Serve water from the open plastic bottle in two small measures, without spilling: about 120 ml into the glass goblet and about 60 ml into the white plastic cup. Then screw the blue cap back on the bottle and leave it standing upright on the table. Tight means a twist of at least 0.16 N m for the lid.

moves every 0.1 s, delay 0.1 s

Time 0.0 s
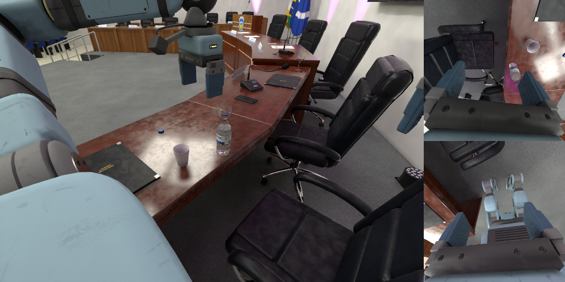C534 R565529291500600500558500419094e624504213 L493539364500600500442500581094e394506363

hold
L500501501501501501500
L499502503502504503500
L499504505503507505500
L498504507503510507500
L497504509503512508500
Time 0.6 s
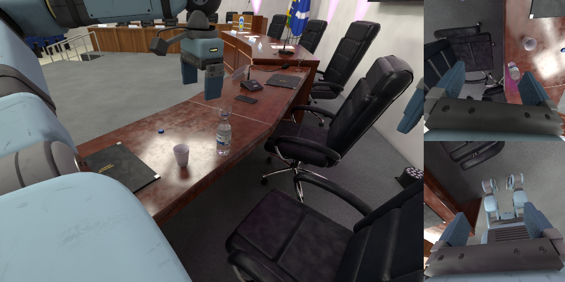C534 R565529291500600500558500419094e624504213 L493541366495600503448494585094e395504363

L496503511504514509500
L495502511503515509500
L494501511503516509500
L494501512503516508500e503489496
L494500512502516507500e502483492
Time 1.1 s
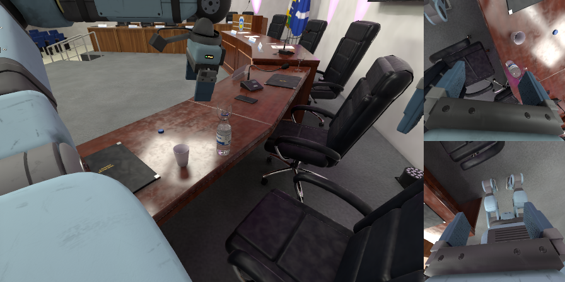C534 R565529291500600500558500419094e624504213 L490542372480597513477482596094e399498363

L494499511502517507500e501487493
L494499511502517507500e501485491
L494499512502517506500e499486490
L494499512502517505500e496496495
L494500512503517505500
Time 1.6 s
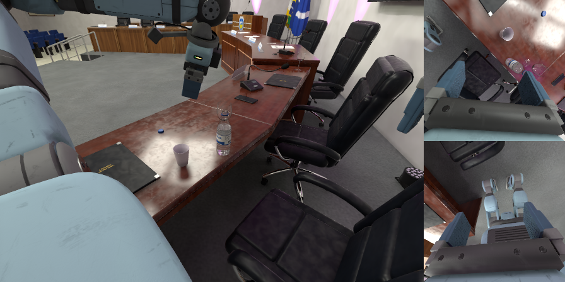C534 R565529291500600500558500419094e624504213 L487541379475594525511478597094e400490358

L495502513503517505500
L496503513503517504500
L497503513504517503500
L497504514505517503500
L498506514506517503500
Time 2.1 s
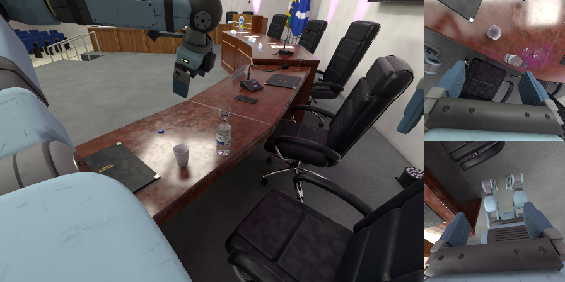C534 R565529291500600500558500419094e624505213 L485543385477590537541474587094e396495358

L500509514507517503500
L501510514508516503500
L502512514508516503500
L504514514509516503500
L505516515511515502500
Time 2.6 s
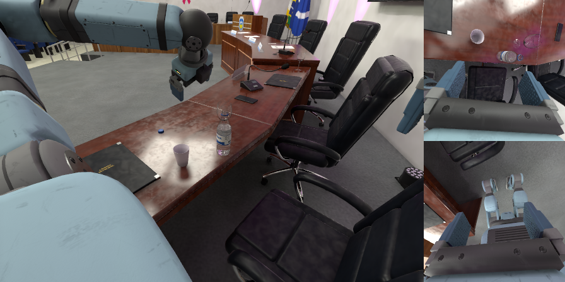C534 R565529291500600500558500419094e624505213 L485549394489582557571467562094e391502359

L506519515511514503500
L507521514512513503500
L508522514513512503500
L509523514513512504500
L509525514514511504500
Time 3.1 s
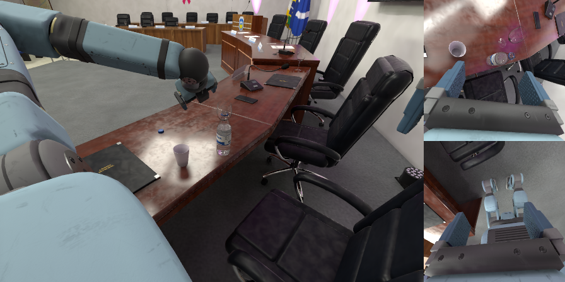C534 R565529291500600500558500419094e624505213 L489560402501566575586460533094e391505360

L510527514514510504500
L511528513514510505500
L512528513515510505500
L512529513515509505500
L513529513515509506500
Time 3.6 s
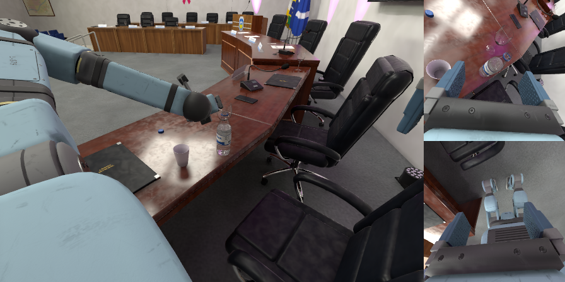C534 R565529291500600500558500419094e624504213 L495574409511546588593463507094e396517368

L513530513515508506500
L512531513515508506500
L512531513515508507500
L513531512515508507500
L513532511515508508500
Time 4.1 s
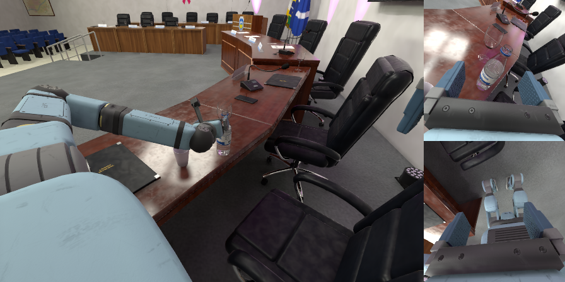C534 R565529291500600500558500419094e624504213 L502592417523519595596478481094e396552370

L512530511514508508500
L511527511512507507500
L509522509509506506500
L506516507507506505500
L503509504504504503500
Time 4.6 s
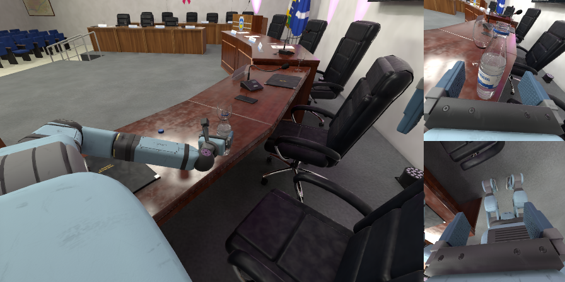C534 R565529291500600500558500419094e624505213 L508607423535501594594497465094e398574366

L501503501
hold
L500500500
hold
L501504503
L502510507
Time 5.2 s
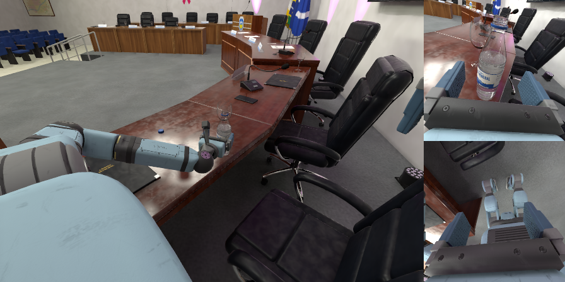C534 R565529291500600500558500419094e624505213 L509608423537500593593500463094e398575366

L504518513
L507525519
L509525524
L511520528
L510512526
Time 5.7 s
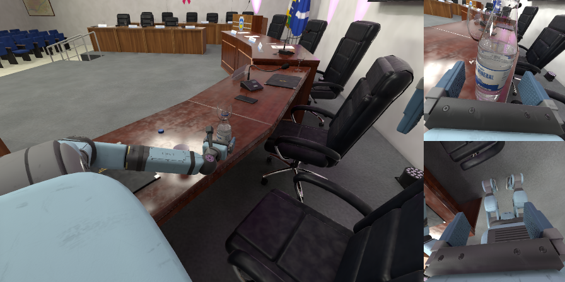C534 R565529291500600500558500419094e624505213 L513620434537500593593500463094e404586364

L508504520
L504500512
L501499505
hold
hold
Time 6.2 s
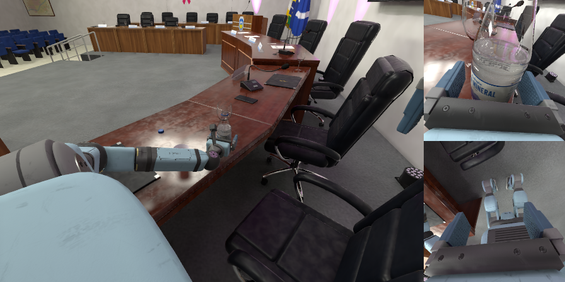C534 R565529291500600500558500419094e624504213 L516622441537500593593500463094e409592365

L500500500500500500460
L500500500500500500460
L500500500500500500460
L500500500500500500460
L500500500500500500490
L500500500500500500490
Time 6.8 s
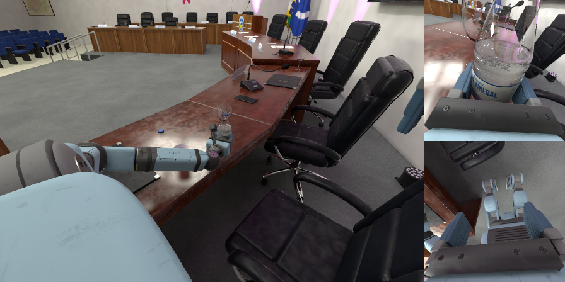C534 R565529291500600500558500419094e624505213 L515622441537500593593500463061e409591365

L500498500500500500490
L500491501
L498482504501500502500
L492475510503500507500
L487474515505499512500
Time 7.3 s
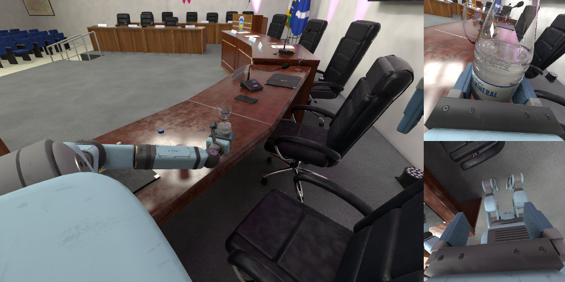C534 R565529291500600500558500419094e624504213 L515618442537500593593501463062e408589365

L483477520506499515500
L481482523506499517500
L479485525506499517500
L479487526507499517500
L479488526507499517500
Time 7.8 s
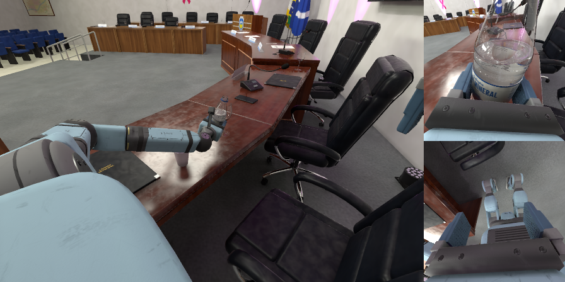C534 R565529291500600500558500419094e624504213 L506608454535501594589531466062e404574370

L479489527506499517500
L480491528506499517500
L481491529506499517500
L482491529506498517500
L483492530506498517500
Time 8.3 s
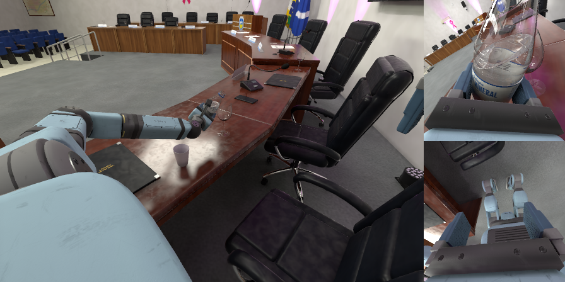C534 R565529291500600500558500419094e624504213 L496603468534500594575560473062e403567372

L485494531506499517500
L487495531506499517500
L491498529505499516500
L494502525504499514500
L497505518504499510500
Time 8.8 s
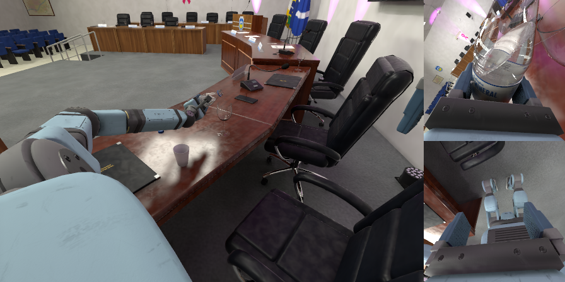C534 R565529291500600500558500419094e624504213 L487600487531500595549585484062e407569374

L500506511503500507500
L501504504
L500500500
hold
hold
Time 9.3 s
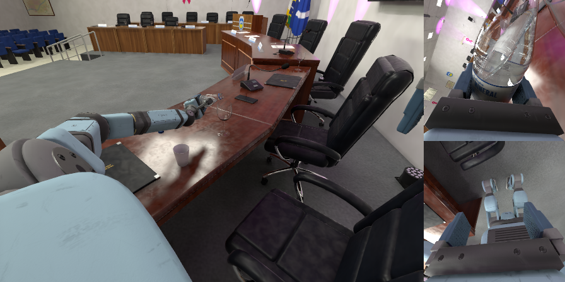C534 R565529291500600500558500419094e624504213 L486603493531500595539591487062e412573374

hold
hold
hold
hold
hold
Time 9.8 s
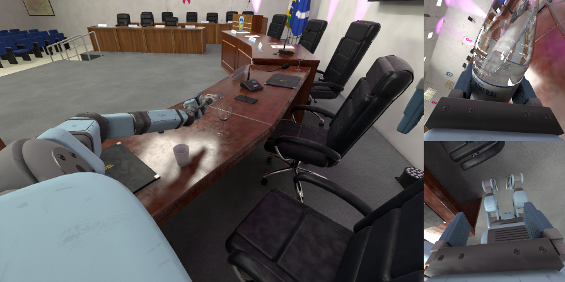C534 R565529291500600500558500419094e624505213 L486603493531500595539591487062e412573374

hold
hold
hold
hold
L500498500500500501500
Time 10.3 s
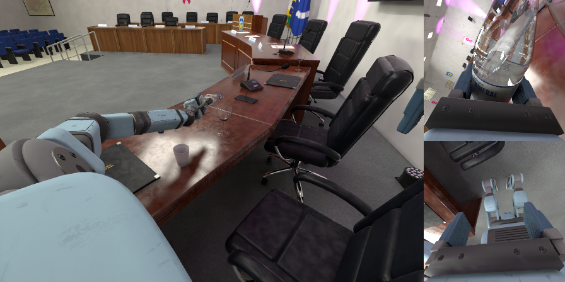C534 R565529291500600500558500419094e624505213 L486603493531500595539591487062e412573374

hold
L499496500501500504500
L498493500503500507500
L497490501504500510500
L497490501504500512500
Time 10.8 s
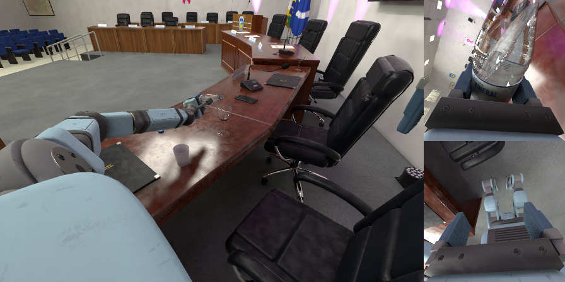C534 R565529291500600500558500419094e624504213 L486602493531500595534594489062e411572375

L498491500503500510500
L498492499503500508500
L499492500503500507500
L500492500502500506500
L500494499501500504500
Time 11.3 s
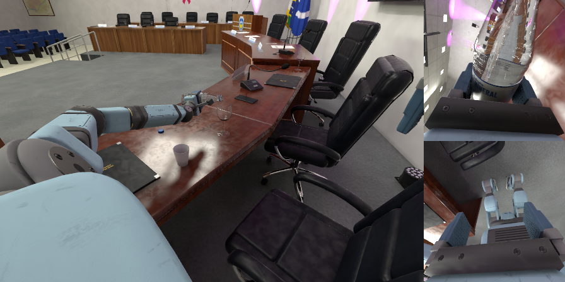C534 R565529291500600500558500419094e624504213 L485598494531500595516599495062e410568375

L500496499
L500497500501500501500
hold
L500498500500500501500
hold
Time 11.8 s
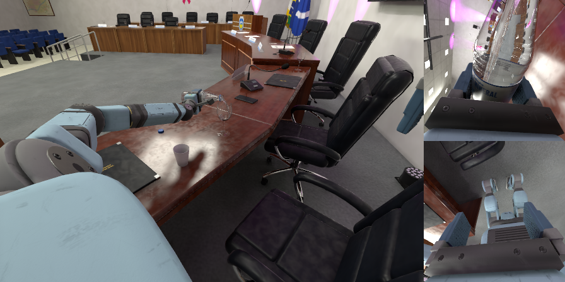C534 R565529291500600500558500419094e624504213 L485596494531500595512599496062e410567375

L500497499501500501500
hold
L500498499
L500497499500500501500
hold
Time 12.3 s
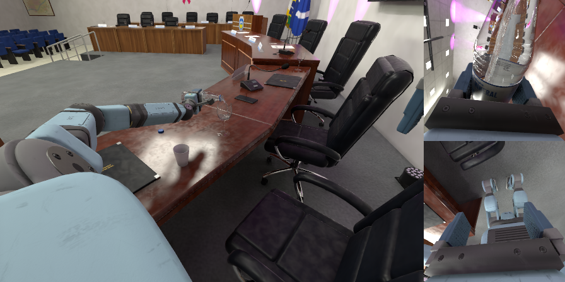C534 R565529291500600500558500419094e624504213 L485596494531500595510599497062e410566376

hold
L500498500501500501500
hold
L500498500
L500497499500500501500
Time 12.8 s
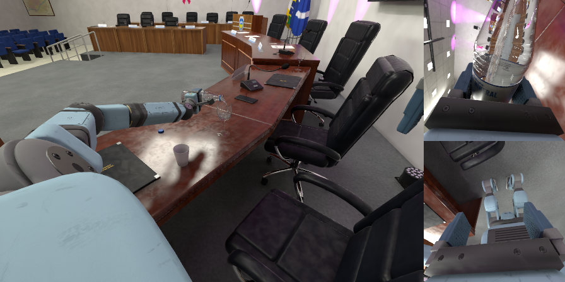C534 R565529291500600500558500419094e624505213 L485595494531500595508600497062e410566376

hold
L500497500
hold
L500498500501500501500
L500498499
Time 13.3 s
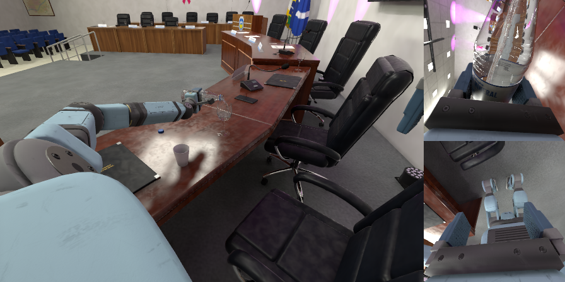C534 R565529291500600500558500419094e624505213 L485595494531500595507600497062e409566376

L500497499
L500497499500500501500
hold
hold
hold
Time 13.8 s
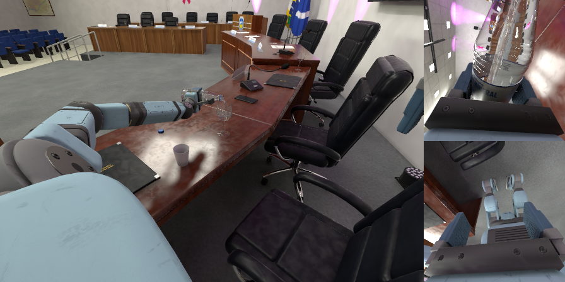C534 R565529291500600500558500419094e624505213 L485594494531500595505600498062e409565376

hold
hold
hold
L500499500
L500502500499500497500
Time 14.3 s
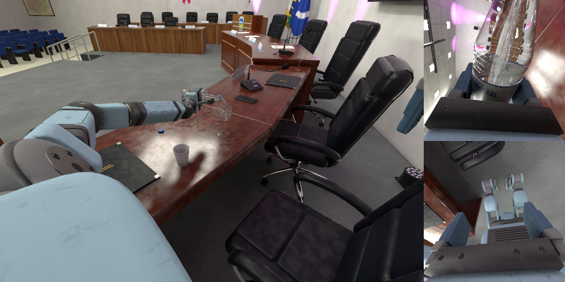C534 R565529291500600500558500419094e624505213 L485594494531500595505600498062e409565376

L500505500498500494500
L500509499498500491500
L501511499497500488500
L502512499496500486500
L501509497495500486500
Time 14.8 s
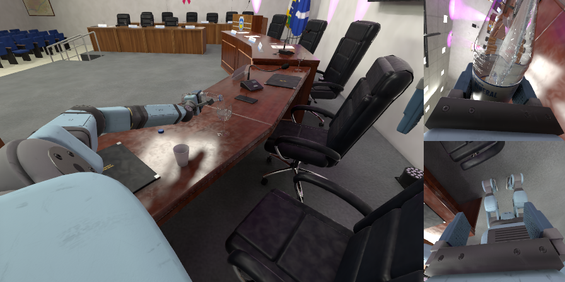C534 R565529291500600500558500419094e624505213 L485598494531500595519598494062e410568375

L493500490496503488500
L484491481497507490500
L475492472496511490500
L469499465496513489500
L468507463496513491500
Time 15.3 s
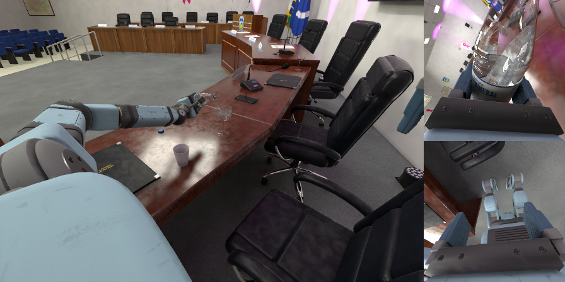C534 R565529291500600500558500419094e624505213 L479599486540500592540590482062e401560372

L469513463497514495500
L468516462499514499500
L468518462501514502500
L470521463505513506500
L472524464508513508500
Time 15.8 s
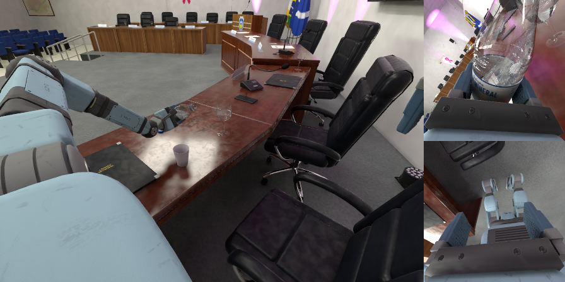C534 R565529291500600500558500419094e624505213 L461606465562500578541586468062e395533371

L478525469509512509500
L484523475508510508500
L490519481507507506500
L495514488506505505500
L498507495
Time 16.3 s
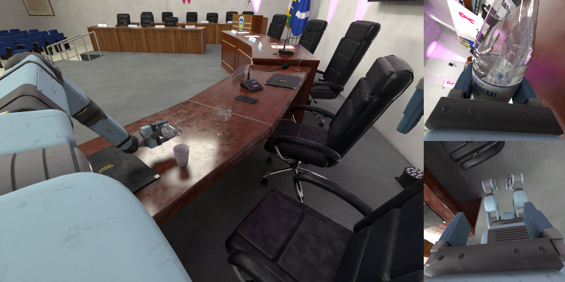C534 R565529291500600500558500419094e624505213 L450619449576500564522594474062e395534371

hold
L500499499
hold
hold
hold
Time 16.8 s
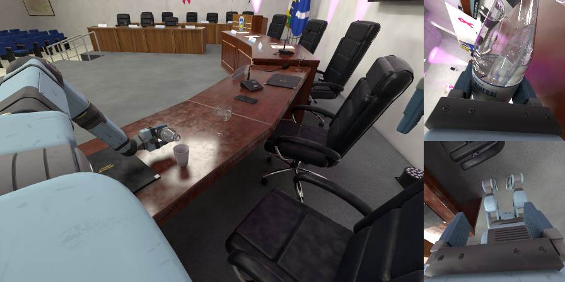C534 R565529291500600500558500419094e624505213 L449621448578500563519595476062e395535371

hold
hold
hold
L499498501503500503500
L499498501507500505500
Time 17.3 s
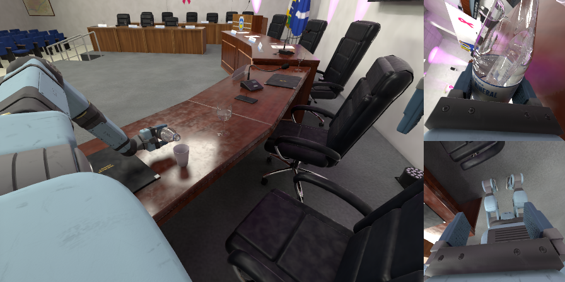C534 R565529291500600500558500419094e624505213 L449621448578500563519595476062e395535371

L499497501509500507500
L499495501509500507500
L500493500508500506500
L500493500506500505500
L500493500505500504500
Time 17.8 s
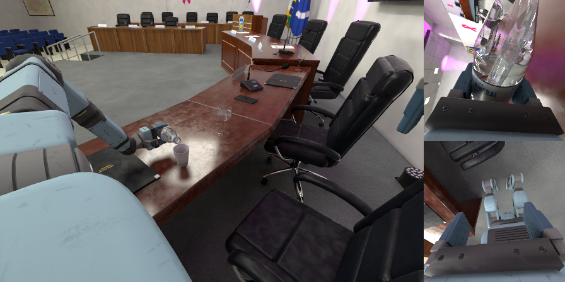C534 R565529291500600500558500419094e624505213 L449620449578500563508599491062e395534371

L500494499504500503500
L500496499
L500497500501500501500
hold
L500498500
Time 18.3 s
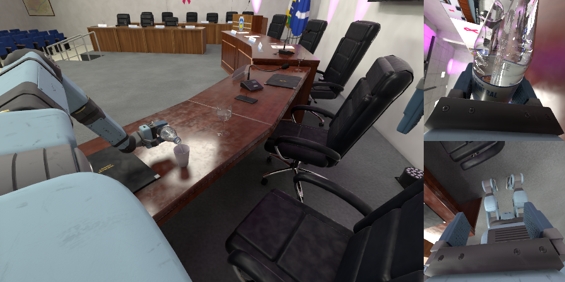C534 R565529291500600500558500419094e624505213 L449617449578500563503600497062e396531371

hold
L500498500501500500500
hold
L500499499501500501500
L500499499
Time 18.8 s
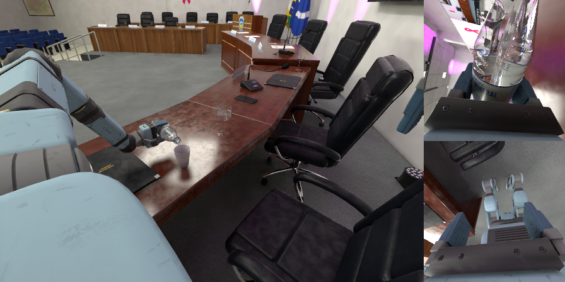C534 R565529291500600500558500419094e624505213 L449617449578500563502600498062e396531371

L500498500
hold
hold
hold
hold
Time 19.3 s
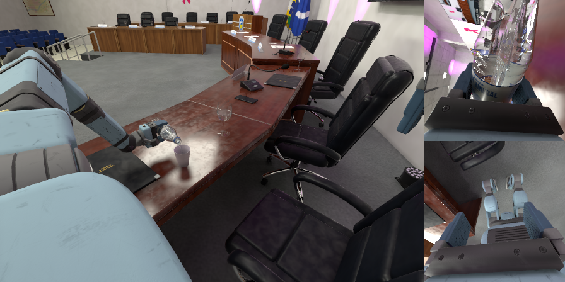C534 R565529291500600500558500419094e624505213 L449616449578500563501600498062e396530371

hold
hold
hold
hold
L500502499498500498500
